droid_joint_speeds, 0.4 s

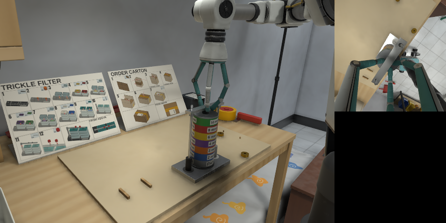R joints 60 86 -63 132 -94 88 73, 305 -307 1056, 1 2 -100, -89 46 0, 22, tips 0 -25 200, 9 8 199, -12 7 198. Torso joints 484. Base. Camera 204 441 1301, 29 -90 -33, -95 -31 2

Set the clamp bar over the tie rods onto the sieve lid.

[0.00, 0.00, 0.00, 0.00, 0.00, 0.00, 0.00, 0.83, 0.000, -0.018, 0.002, 0.014, 0.012, 0.001, -0.014, 0.011, 0.001, 0.000, 0.000, 0.000, 0.000]
